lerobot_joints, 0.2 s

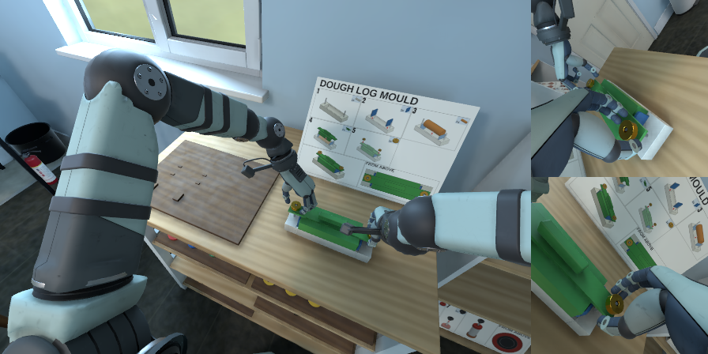R joints 139 6 39 121 40 12 14, 483 -78 903, -1 0 -100, 100 0 -1, 33, tips 13 17 104, 20 62 106, 5 63 105, -8 34 55. L joints 130 18 16 92 -17 -47 -90, 490 114 907, 0 1 -100, 19 98 1, 34, tips 13 -16 104, 20 -63 105, 5 -63 105, -8 -34 55. Torso joints 668. Base. Head 24 47. Camera 127 35 1401, 62 28 -73, 41 -91 0
{"right_j1.pos": 138.5, "right_j2.pos": 5.9, "right_j3.pos": 39.0, "right_j4.pos": 120.6, "right_j5.pos": 40.4, "right_j6.pos": 11.9, "right_j7.pos": 13.5, "right_grip.pos": 41, "right_thumb_x.pos": 13.0, "right_thumb_y.pos": 16.5, "right_thumb_z.pos": 104.5, "right_index_x.pos": 19.9, "right_index_y.pos": 62.4, "right_index_z.pos": 105.5, "right_middle_x.pos": 5.4, "right_middle_y.pos": 62.6, "right_middle_z.pos": 105.2, "right_ring_x.pos": -8.3, "right_ring_y.pos": 33.7, "right_ring_z.pos": 55.2, "left_j1.pos": 130.5, "left_j2.pos": 17.8, "left_j3.pos": 16.1, "left_j4.pos": 92.5, "left_j5.pos": -17.5, "left_j6.pos": -46.9, "left_j7.pos": -89.9, "left_grip.pos": 42, "left_thumb_x.pos": 12.6, "left_thumb_y.pos": -16.2, "left_thumb_z.pos": 104.3, "left_index_x.pos": 20.2, "left_index_y.pos": -62.5, "left_index_z.pos": 105.0, "left_middle_x.pos": 4.9, "left_middle_y.pos": -62.6, "left_middle_z.pos": 104.9, "left_ring_x.pos": -8.2, "left_ring_y.pos": -33.6, "left_ring_z.pos": 55.2, "t1.pos": 668.4, "forward.pos": 0.0, "left.pos": 0.0, "turn_left.pos": 0.0, "pan.pos": 24.4, "tilt.pos": 46.9}

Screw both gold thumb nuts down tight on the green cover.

{"right_j1.pos": 140.2, "right_j2.pos": 14.5, "right_j3.pos": 30.1, "right_j4.pos": 120.9, "right_j5.pos": 18.5, "right_j6.pos": 10.3, "right_j7.pos": -21.1, "right_grip.pos": 41, "right_thumb_x.pos": 13.1, "right_thumb_y.pos": 15.7, "right_thumb_z.pos": 104.5, "right_index_x.pos": 19.9, "right_index_y.pos": 62.3, "right_index_z.pos": 105.5, "right_middle_x.pos": 5.6, "right_middle_y.pos": 62.1, "right_middle_z.pos": 105.1, "right_ring_x.pos": -8.3, "right_ring_y.pos": 33.7, "right_ring_z.pos": 55.3, "left_j1.pos": 136.5, "left_j2.pos": 21.6, "left_j3.pos": 16.2, "left_j4.pos": 104.9, "left_j5.pos": -10.5, "left_j6.pos": -26.1, "left_j7.pos": -74.9, "left_grip.pos": 41, "left_thumb_x.pos": 12.5, "left_thumb_y.pos": -16.5, "left_thumb_z.pos": 104.3, "left_index_x.pos": 20.2, "left_index_y.pos": -61.7, "left_index_z.pos": 105.0, "left_middle_x.pos": 4.9, "left_middle_y.pos": -62.4, "left_middle_z.pos": 105.0, "left_ring_x.pos": -8.2, "left_ring_y.pos": -33.6, "left_ring_z.pos": 55.3, "t1.pos": 666.8, "forward.pos": -0.1, "left.pos": 0.2, "turn_left.pos": 0.0, "pan.pos": 24.4, "tilt.pos": 46.9}
